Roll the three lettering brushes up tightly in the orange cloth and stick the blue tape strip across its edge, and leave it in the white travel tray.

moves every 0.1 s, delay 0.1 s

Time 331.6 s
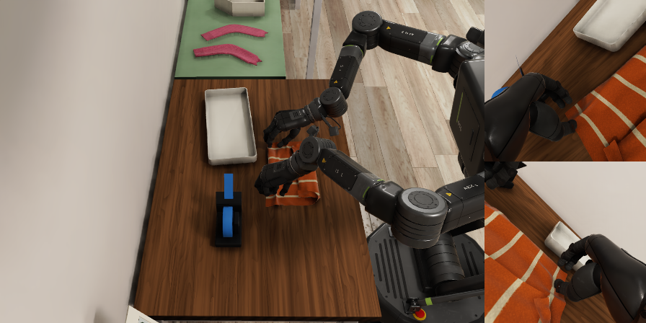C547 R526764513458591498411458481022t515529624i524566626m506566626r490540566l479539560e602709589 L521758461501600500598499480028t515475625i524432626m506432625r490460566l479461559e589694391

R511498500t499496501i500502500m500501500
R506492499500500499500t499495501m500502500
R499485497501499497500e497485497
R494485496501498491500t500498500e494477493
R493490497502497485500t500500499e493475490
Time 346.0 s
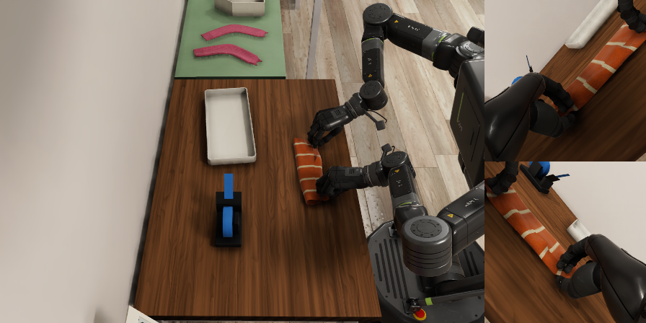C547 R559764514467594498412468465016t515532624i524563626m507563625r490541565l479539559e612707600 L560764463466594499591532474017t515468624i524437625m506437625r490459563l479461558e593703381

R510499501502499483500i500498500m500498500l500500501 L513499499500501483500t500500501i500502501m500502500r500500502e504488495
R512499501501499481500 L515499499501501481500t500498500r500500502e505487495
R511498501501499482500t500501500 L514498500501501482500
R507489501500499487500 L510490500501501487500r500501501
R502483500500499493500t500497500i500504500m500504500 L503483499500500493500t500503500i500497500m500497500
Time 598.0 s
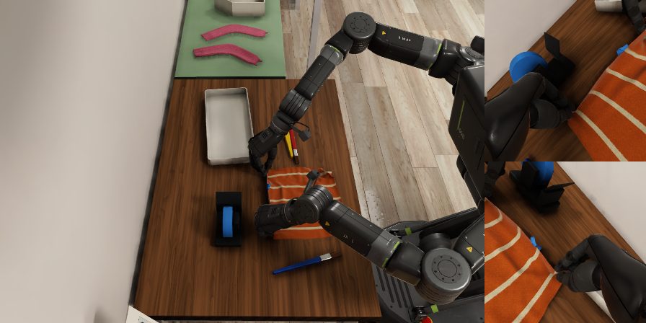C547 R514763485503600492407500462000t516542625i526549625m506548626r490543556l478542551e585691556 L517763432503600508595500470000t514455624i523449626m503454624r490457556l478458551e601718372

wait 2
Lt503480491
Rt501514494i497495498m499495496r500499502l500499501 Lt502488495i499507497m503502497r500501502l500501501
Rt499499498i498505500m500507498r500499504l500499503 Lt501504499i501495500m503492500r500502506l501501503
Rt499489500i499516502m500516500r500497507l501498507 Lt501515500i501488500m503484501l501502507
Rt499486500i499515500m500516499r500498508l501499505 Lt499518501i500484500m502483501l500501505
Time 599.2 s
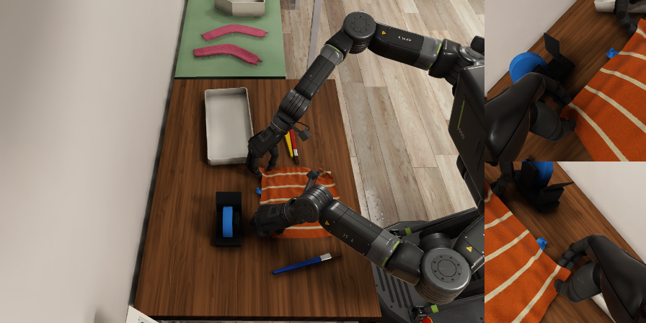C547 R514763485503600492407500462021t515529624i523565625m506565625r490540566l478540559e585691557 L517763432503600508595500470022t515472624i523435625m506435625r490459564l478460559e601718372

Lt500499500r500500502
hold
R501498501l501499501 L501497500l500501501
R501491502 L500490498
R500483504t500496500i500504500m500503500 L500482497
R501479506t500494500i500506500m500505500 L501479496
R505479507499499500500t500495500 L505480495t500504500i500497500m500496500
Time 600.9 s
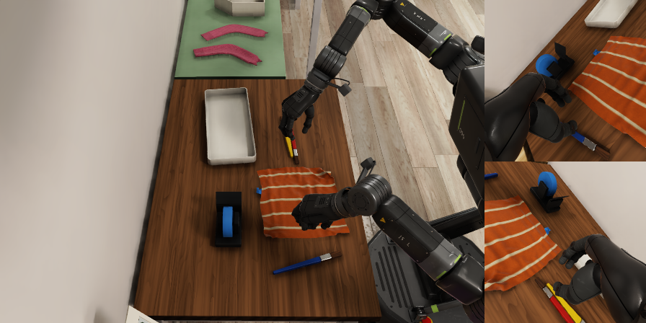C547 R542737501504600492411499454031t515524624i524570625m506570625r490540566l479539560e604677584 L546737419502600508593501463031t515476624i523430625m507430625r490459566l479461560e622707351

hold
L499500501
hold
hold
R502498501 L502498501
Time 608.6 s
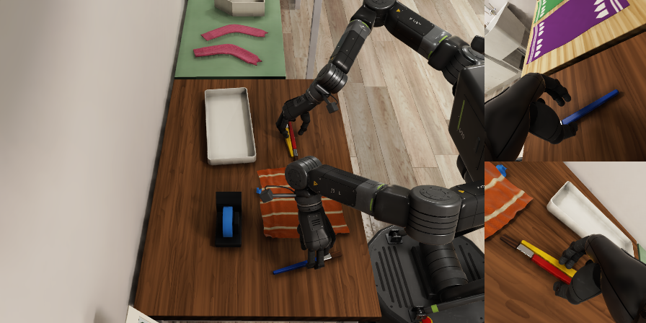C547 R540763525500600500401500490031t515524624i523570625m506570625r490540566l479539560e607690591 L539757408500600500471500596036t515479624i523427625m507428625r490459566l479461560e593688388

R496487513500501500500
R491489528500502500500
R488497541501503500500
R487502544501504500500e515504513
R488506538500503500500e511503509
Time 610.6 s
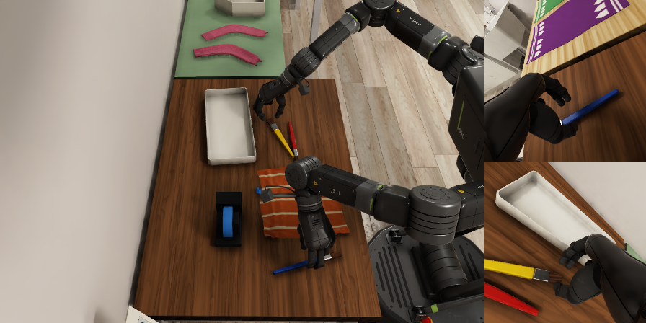C547 R523759539500600500401500488031t515524624i523570625m506570625r490540566l479539560e607690591 L539757408500600500471500596036t515479624i523427625m507428625r490459566l479461560e593688388

R513496469500486500500
R513497469500486500500
R512496471500487500500e494496493
R508497481500492500500
R504498493
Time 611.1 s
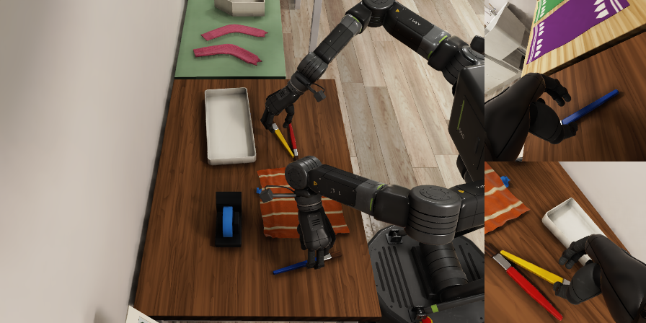C547 R528758525500600501406500467030t515524624i523569625m506570625r490540566l479539560e605688588 L539757408500600500471500596036t515479624i523427625m507428625r490459566l479461560e593688388

hold
hold
R501504500 L501504500
R502509499500499500500 L502509500
R502511498 L502512500500499500500
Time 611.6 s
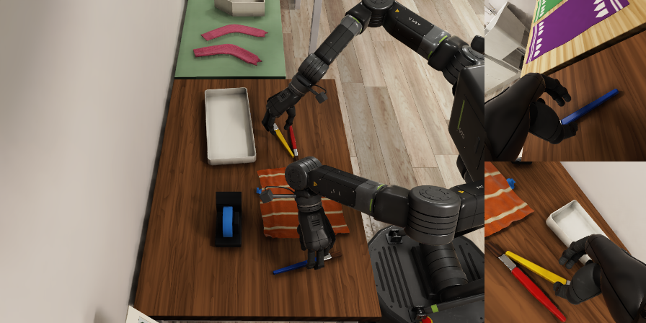C547 R529760525500600500406500466030t515524624i523569625m506570625r490540566l479539560e604690588 L539759409500600500471500596036t515479624i523427625m507428625r490459566l479461560e592689388

R502510498500499500500 L502512500
R502510498499499500500 L502512500
R503510499 L502511501500499500500
R502506499500499500500
L501501500
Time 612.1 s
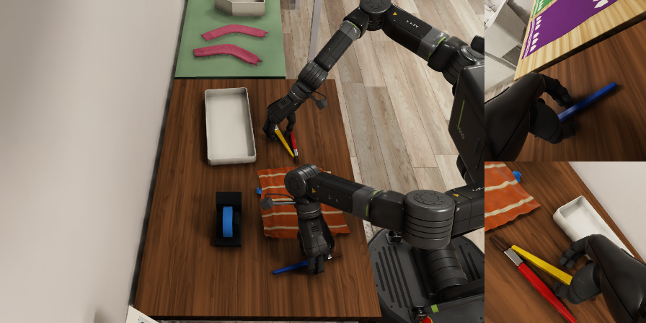C547 R529765524500600500407500464030t515524624i523569625m506570625r490540566l479539560e603692588 L540765409500600500470500595036t515479624i523427625m507428625r490459566l479461560e591692389

L501499499500500501500
Rt500502500i500498500m500498500 Lt500497500i500501500m500503500
Rt500504500i500496500m500496500 Lt500495500i500504500m500505500
Ri500496500m500496500
R501499500t500503500i500496500m500496500 Lt500496500i500504500m500505500
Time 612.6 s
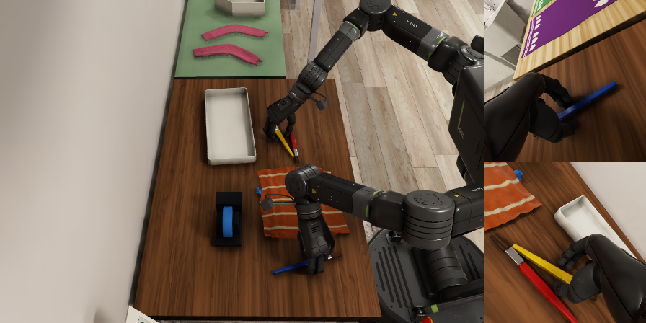C547 R529765524500600500407500464024t515527624i523566625m506567625r490540566l479539560e603692588 L540765409500600500470500595029t515475624i523430625m507432625r490459566l479461560e592692389

Rt500503500i500496500m500496500 Lt500496500i500503500m500505500
Rt500503500i500496500m500496500 Li500504500m500505500
Rt500503500i500496500m500495500 Lt500496500m500505500
Rt500503500i500496500m500495500 Lt500496500i500504500m500505500
Rt500503500i500495500m500495500 Lt500496500i500503500m500505500
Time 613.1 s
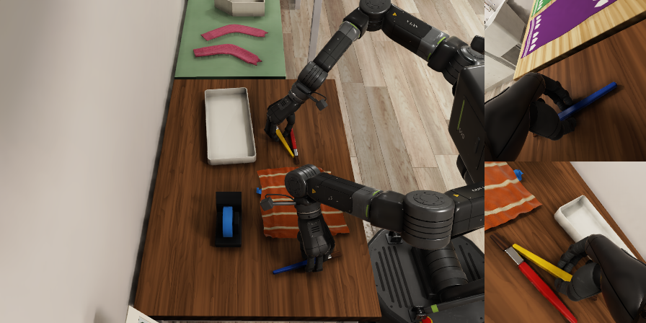C547 R529765524500600500407500464015t515530624i524560625m506561625r490540566l479539560e603692588 L540765409500600500470500595018t515470624i523435625m507439625r490459566l479461560e592692389

Rt500499500i500495500m500501500 Lt500496500i500504500m500505500
Rt500502499i500499499m500499499 Lt500496500i500504500m500505500
Rt501509498i499498499m500496498r500500498l500500498 Lt500501500m499500500
Rt501515496i499496498m499493498r500500497 Li500504500
Rt501515496i499494498m499493497l501500497 Li500504500
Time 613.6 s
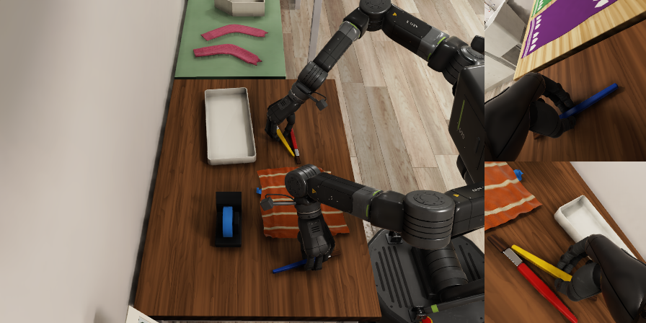C547 R529765524500600500407500464013t515531624i523559625m506560625r490540565l479539558e603692588 L540765409500600500470500595014t515469625i523441625m506442626r490459566l479461560e592692389

Ri499493498m499493497r500500497
Rr500500497l501501497 Li500504500
Rm500493497r500500497 Lt501495499i500501500m500502499
Rt501514496r500500497l500500498 Lt501490498i499503499m500505498r500500498l500499498
Rr500500497l500500498 Lt501484496i499505498m500507497r500500497l501500497
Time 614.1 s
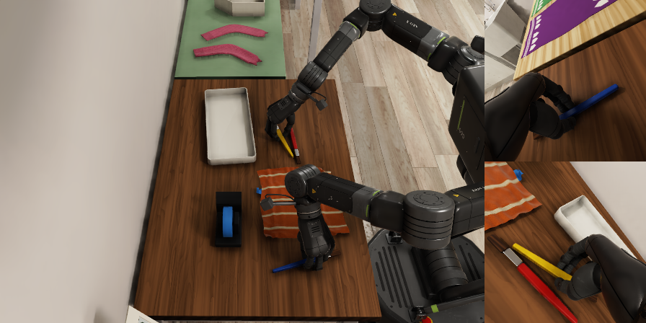C547 R529765524500600500407500464012t515532624i524558625m506559625r490540560l479540555e603692588 L540765409500600500470500595011t515469624i524443626m506442625r490459565l479461559e592692389

Li499506497l501499497
Rr500501498l500501498 Li499507497m500507497r500500497l501499497
Lt501486496m500508497r500500497
Ll500500498
Rr499501499l500501498 Lr500500497l500500498
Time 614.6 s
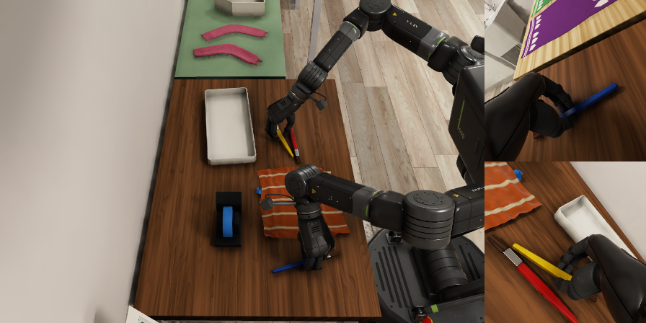C547 R529765524500600500407500464012t515532624i524559625m506559625r490541558l479541552e603692588 L540765409500600500470500595009t515467624i524443625m507443625r490460560l479460555e592692389

hold
Lr500499497l500499498
Rr500501499
hold
Lr500499498l500499498
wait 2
R501482499 L501482503
R501467499e505484501 L502468506500501500500
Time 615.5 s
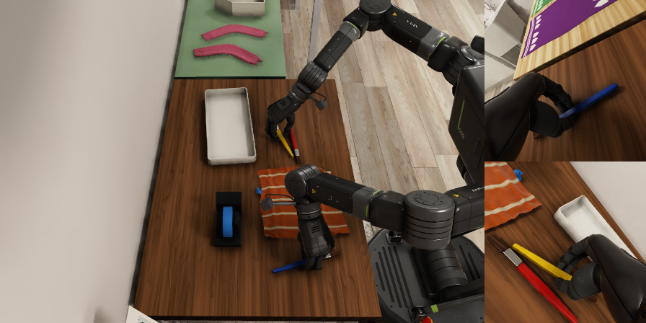C547 R529763524501600500407500464012t515532624i524559625m506559625r490542556l478542551e604692588 L540763409500600500470500595009t515467624i524443625m507443625r490458556l478458551e592691389

R501471500 L503471509500508500500
R502489500 L503487511500515500500e502488502
R500497500 L502496515500519500500r499499500
L503498517500520500500
R501498500 L504498518500519500500
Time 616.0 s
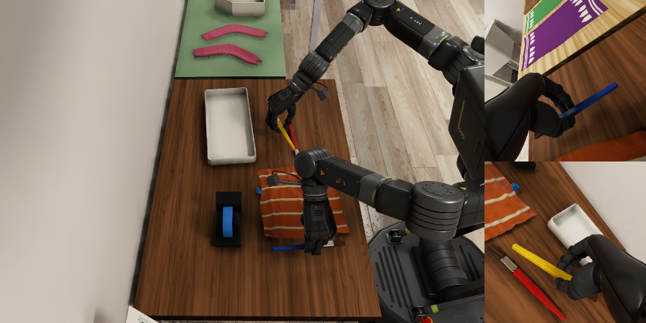C547 R529756524500600500407500464012t515532624i524559625m506559625r490542556l478542551e605688589 L541756416500600500495500600009t515467624i524443625m507443625r490458556l478458551e593685389

L504498519500519500500
R501497499 L504499519500519500500
L503500519500520500500
R501498499 L503500518500520500500e501493503
L504499518501519500500e501493503
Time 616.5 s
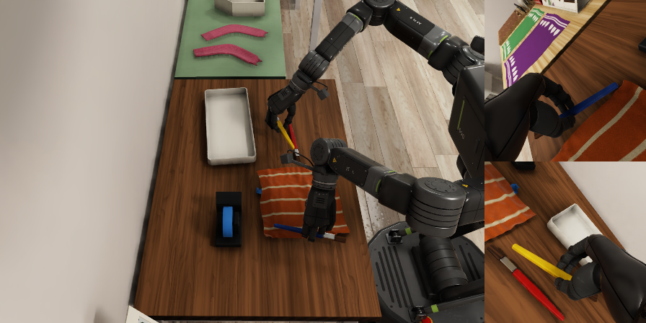C547 R529756524500600500407500464012t515532624i524559625m506559625r490542556l478542551e605688589 L542756427500600499531500595009t515467624i524443625m507443625r490457556l478458551e593682390

R501498500 L504498518501519500500
L504499519501519500500
R501498499 L504500519500519500500
R501498499 L504500518500519501500
L503499518501519501500
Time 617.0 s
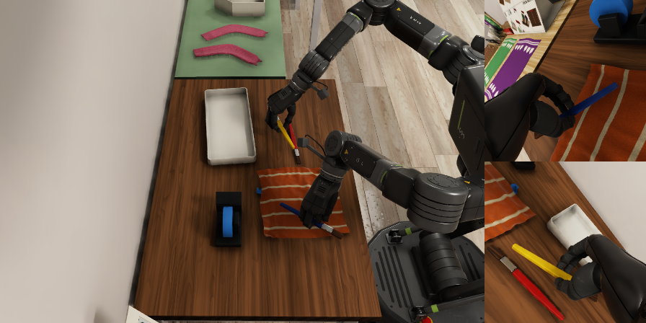C547 R529755524500600500407500464012t515532624i524559625m506559625r490542556l478542551e605687589 L544756437500600500562500578009t515467624i524443625m507443625r490457556l478458551e594681390

L504499518501519500500
L504499519500519500500
L504499519500519500500e500496503
L503499518500519500500
L504499518500520500500
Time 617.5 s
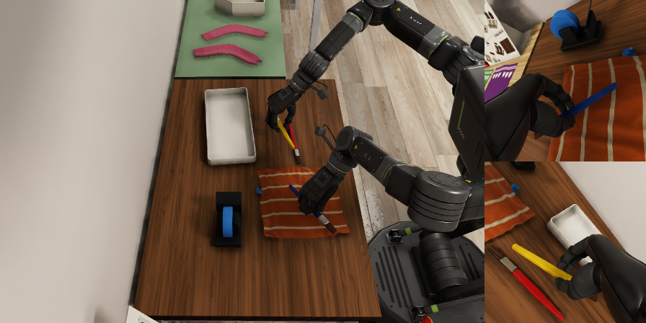C547 R529755524500600500407500464012t515532624i524559625m506559625r490542556l478542551e605688589 L545756447500600500586500552009t515467624i524443625m507443625r490457556l478458551e594680391

L504498518501520500500t502486495i499506498m499508496
L504499518501519500500
L503500518500519500500
L503501517500519500500e500500500
L503503515501517501500
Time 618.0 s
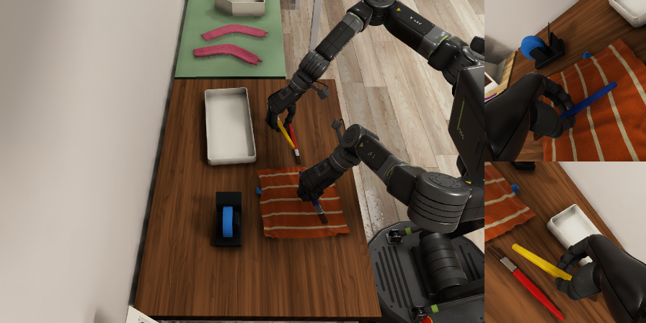C547 R529755524500600500407500464012t515532624i524559625m506559625r490542556l478542551e605687589 L547756457501600499598500518009t516467624i524443625m506443625r490457556l478458551e594680390

L503505511501514501500
L503511507500508500500
L501513504500503500500
L501515501
L501516500t501489497i499505498m500506497
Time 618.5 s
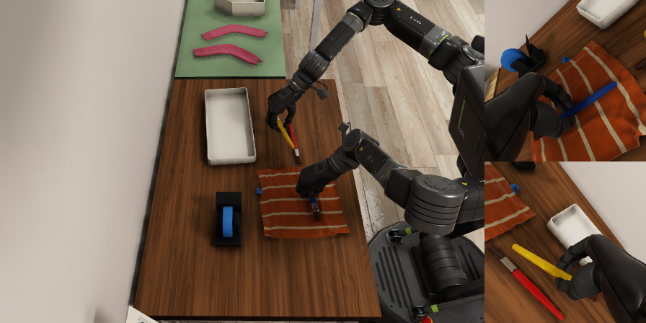C547 R529755524500600500407500464012t515532624i524559625m506559625r490542556l478542551e605687588 L547762461500600500600500505009t516467624i524443625m506443625r490457556l478458551e592684391

L502510500t500496499i500502499m500502499
Lt500501500i500499500m500499500
L501499499t500501500i500498500
Lt500502500i500498500m500498500
Lt500502500i500497500m500498500
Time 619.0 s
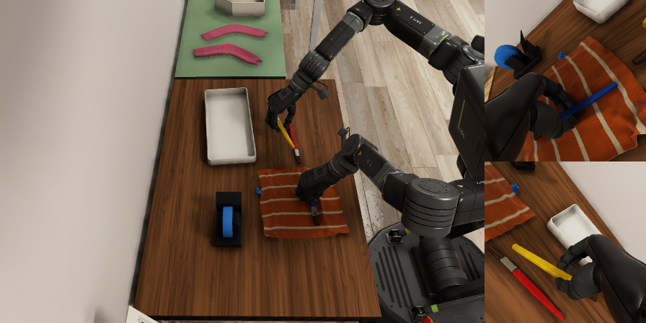C547 R529755524500600500407500464012t515532624i524559625m506559625r490542556l478542551e605687589 L547765461500600500600500505013t516469624i524441625m506441625r490457556l478458551e592686391

Lt500504500i500496500m500496500
Lt500502500i500495500m500495500r500501502l500501501
Lt499500500r501503503l501503503
Lr500502506l500501504
Rt500514496r500501499 Ll500501503
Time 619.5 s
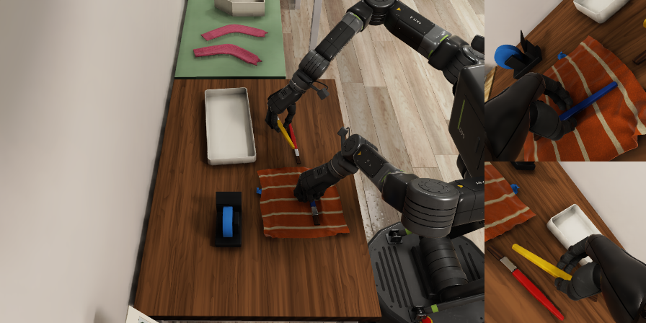C547 R529755524500600500407500464012t515532624i524559625m506559625r490542556l478542551e605687589 L547765461500600500600500505021t515471624i524436625m507436625r490460559l478460554e592686391

Lr500500503l500499504
L501496499r500500502l501501504
L501482498i499500500r500500502l501501504e504488498
R502498495500501500500 L503469495500501500500t500503500i499497500m500497500r500500502e509479493
R505498476500504500500 L507470481500506500500t500509500i500491500m500491500r500500502
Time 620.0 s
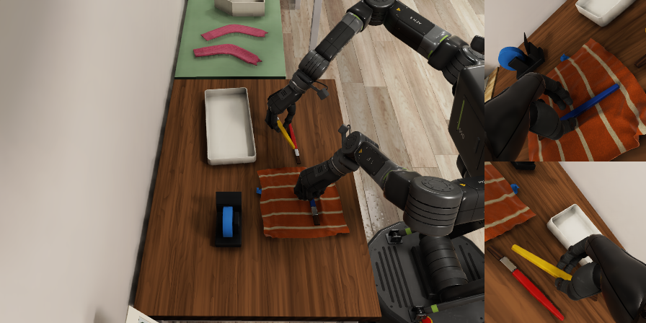C547 R529755524500600500407500464012t515532624i524558625m506559625r490543556l478542550e605687588 L548759461500600500600500504021t515471624i524435625m507435625r490460564l479461559e594682390

R508498454500507500500 L511479466500511500500m500491500r500500502
R510500441501509500500 L515489453500515500500
R510499439501510501500e472492457 L516492448501517500500e541502444
R510499442500510501500e474492454 L517493448501517500500
R510499444500509500500e476495451 L517493450500517500500
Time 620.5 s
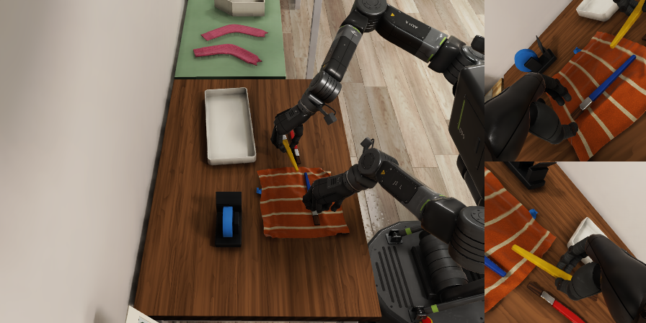C547 R533755496500600500402500480012t515532624i524558625m506559625r490543556l478542550e592683569 L555752438499600500598501478038t515480624i524427625m507426625r490460566l479461559e613680363

R510500443500509500500e478497447 L518493450499517499500
R509500443500509501500e481500445 L517492450499517499500
R509503443500508501500e485501443 L517493449500517500500
R509507448500506500500 L515494453500516500500e547529473
R507510464 L510495471500510500500e527522486
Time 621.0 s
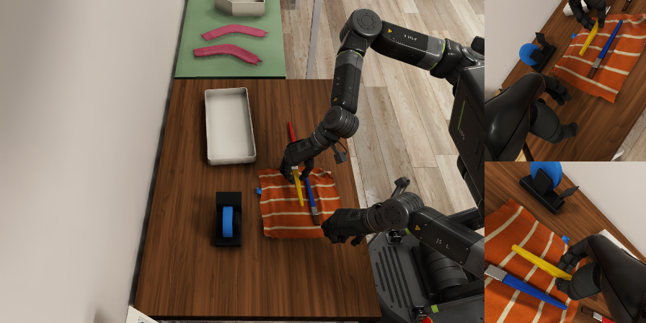C547 R538757466500600501400500494012t515532624i524558625m506559625r490543556l478542550e583683540 L563749411500600501586501450039t515480624i524427625m507426625r490460566l479461559e640691344

R504514482
R501516497
R501516501t501510497i499495498m500495498 L500499503499501500500
R501509501t500504499i500498499m500498499
Rt500499500i500501500m500501500
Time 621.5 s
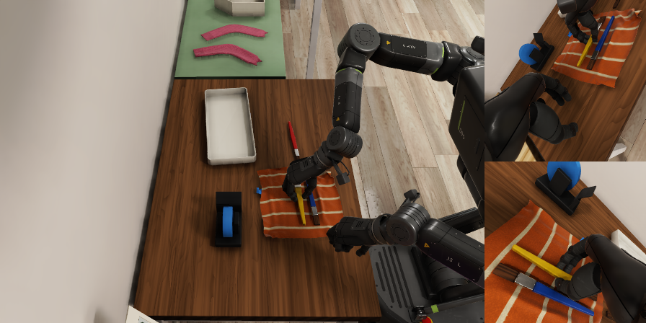C547 R539765461500600501400500495013t515531624i523558625m506559625r490543556l478542550e581688535 L564748408500600500584500446039t515480624i524427625m507426625r490460566l479461559e643693343

Rt500499500i500502500m500501500
Rt500498500i500502500m500502500
Rt500498500i500503500m500502500
Rt500496500i500504500m500504500
Rt500498500i500505500m500504500r500499502l500499501
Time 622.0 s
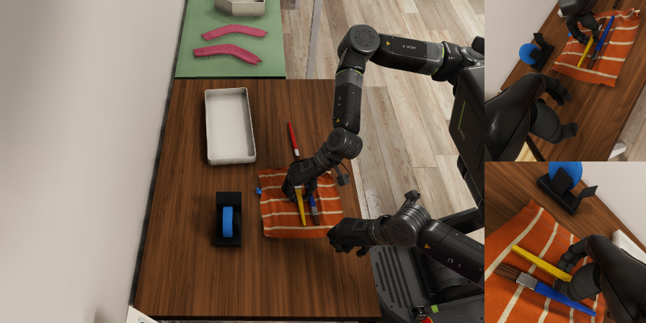C547 R539765461500600500400500495019t515528624i524562625m506563625r490543556l478542550e581688535 L564748408500600500584500446039t515480624i524427625m507426625r490460566l479461559e643693343

Ri500504500r500498506l500498505
Rm500502500r500499504l500499504
Rr500497504l501498504
Rr500499505l501499504
R501496501l501499504
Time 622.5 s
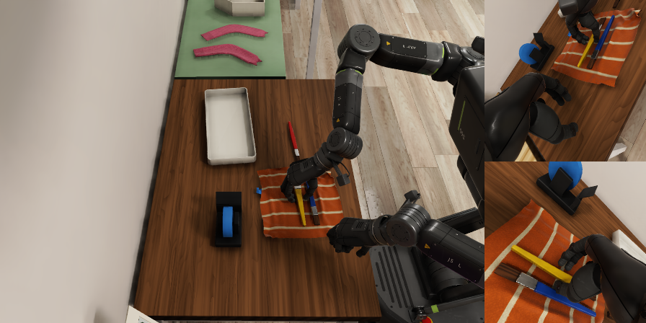C547 R539765461500600500400500495024t515527624i524566625m506566625r490539562l479539556e581688535 L564749408500600500584500446039t515480624i524427625m507426625r490460566l479461559e643693343

R501483502
R501470506t500498500i500503500m500503500r500500502
R501473521t500495500i500505500m500505500r500500501l500500501e506483520
R501485537i500505500m500505500e507489533
R501495550e509495544
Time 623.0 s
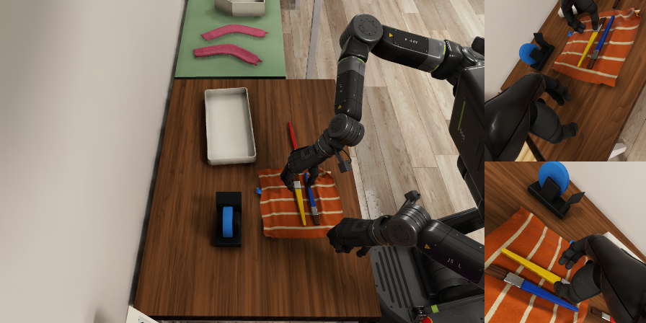C547 R539755469499600501400500495032t514523624i524570625m507571625r490540566l479539559e584682544 L564749408500600500584500446039t515480624i524427625m507426625r490460566l479461559e643693343

R501499555e512498548
R501502556e515500548
R501502555e518501547
R502502555500499500500e521503546
R502502556e524505546
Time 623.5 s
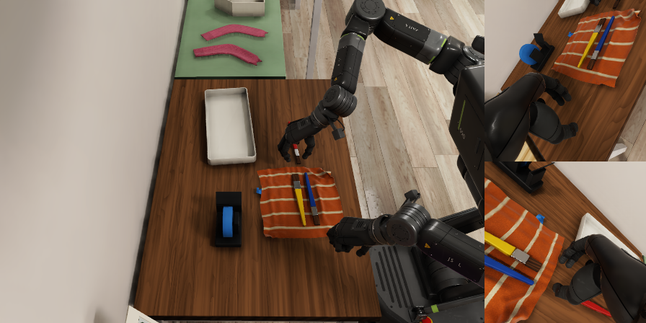C547 R539756498500600500400500494034t514522624i524572625m507572625r490540566l479539559e593683570 L564749408500600500584500446039t515480624i524427625m507426625r490460566l479461559e643693343

R501500555e526505542
R501502552e526507538
R501500533e518503523
R501500512
hold
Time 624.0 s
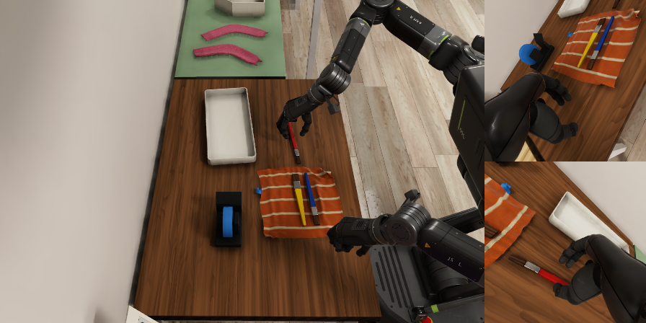C547 R539757518499600500400499494034t514522624i524572625m507572625r490540566l479539559e603684585 L564748408500600500584500446039t515480624i524427625m507426625r490460566l479461559e643693343

hold
R501507500500499500500
R502515501
R502519502500499499500
R502517502500498499500
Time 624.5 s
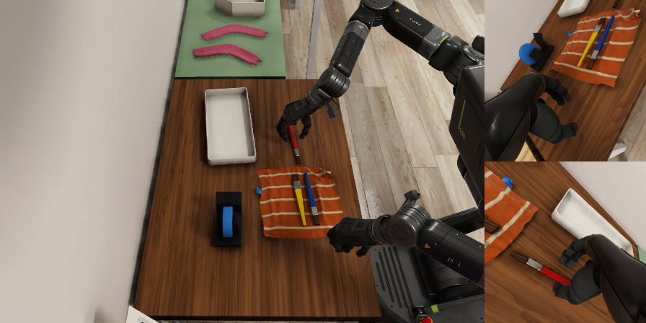C547 R540763518500600500400500492035t514522624i524572625m507572625r490540566l479539559e602687585 L564748408500600500584500446039t515480624i524427625m507426625r490460566l479461559e643693343

R501510501
hold
hold
Rt501504500i500497500m500497500
Rt501506500i500495500m500495500
Rm500495500
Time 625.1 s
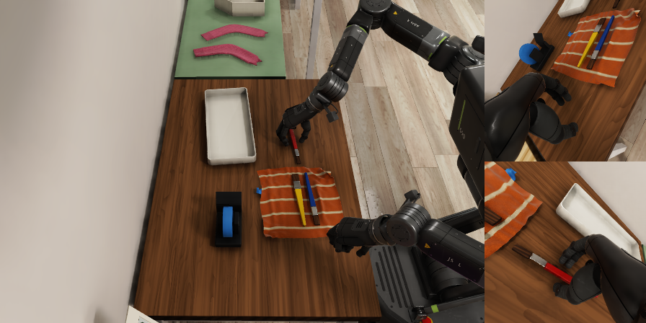C547 R540765518501600500400501491029t515525624i524569625m506569625r490540566l479539559e602689585 L564748408500600500584500446039t515480624i524427625m507426625r490460566l479461559e643693343

Rt500505500i500495500m500495500
Rt500504500i500495500m500495500
Rt500504500i500495500m500495500
Rt500504500i500495500m500495500
Rt500504500i500495500m500495500
